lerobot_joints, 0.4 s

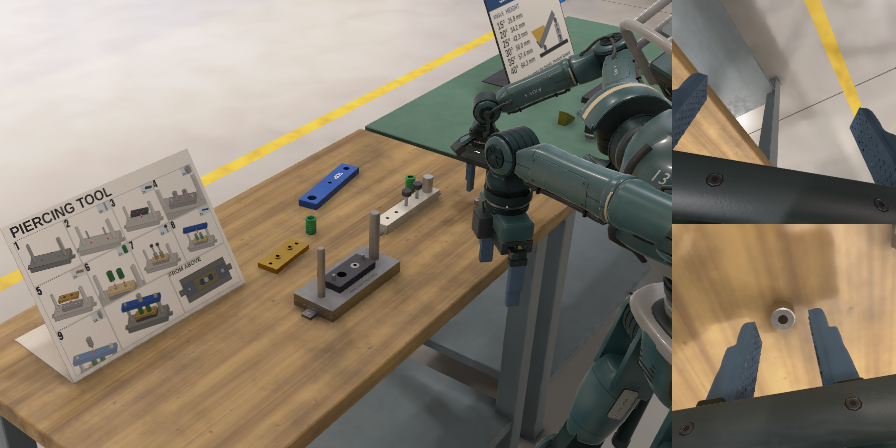R joints 74 117 -103 102 -88 62 -58, 177 -608 44, 0 0 -100, 66 -75 0, 37. L joints 127 34 -107 107 -60 86 -113, 400 116 299, 0 0 -100, 0 100 0, 110. Torso joints 466. Base. Camera 837 1180 1052, -15 -85 -51, -98 17 0
{"right_j1.pos": 74.1, "right_j2.pos": 117.5, "right_j3.pos": -102.8, "right_j4.pos": 102.4, "right_j5.pos": -88.4, "right_j6.pos": 62.1, "right_j7.pos": -57.9, "right_grip.pos": 34, "left_j1.pos": 126.5, "left_j2.pos": 34.0, "left_j3.pos": -106.9, "left_j4.pos": 106.8, "left_j5.pos": -60.2, "left_j6.pos": 86.4, "left_j7.pos": -112.6, "left_grip.pos": 100, "t1.pos": 466.2, "forward.pos": 0.0, "left.pos": 0.0, "turn_left.pos": 0.0}

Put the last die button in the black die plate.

{"right_j1.pos": 73.8, "right_j2.pos": 116.7, "right_j3.pos": -105.5, "right_j4.pos": 101.6, "right_j5.pos": -88.6, "right_j6.pos": 58.7, "right_j7.pos": -58.1, "right_grip.pos": 34, "left_j1.pos": 126.6, "left_j2.pos": 34.0, "left_j3.pos": -106.9, "left_j4.pos": 106.8, "left_j5.pos": -60.2, "left_j6.pos": 86.4, "left_j7.pos": -112.6, "left_grip.pos": 100, "t1.pos": 466.1, "forward.pos": 0.0, "left.pos": 0.0, "turn_left.pos": 0.0}
